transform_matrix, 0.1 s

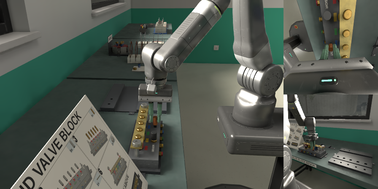R 441 145 899, 0 0 -100, 100 -1 0, 14. Base. Camera 413 902 1316, 9 -91 -40, -100 -9 -1
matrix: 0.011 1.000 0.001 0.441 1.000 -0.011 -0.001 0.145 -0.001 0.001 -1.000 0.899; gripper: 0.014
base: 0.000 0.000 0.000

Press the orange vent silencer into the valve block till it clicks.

matrix: 0.011 1.000 0.001 0.441 1.000 -0.011 0.000 0.144 0.000 0.001 -1.000 0.896; gripper: 0.000
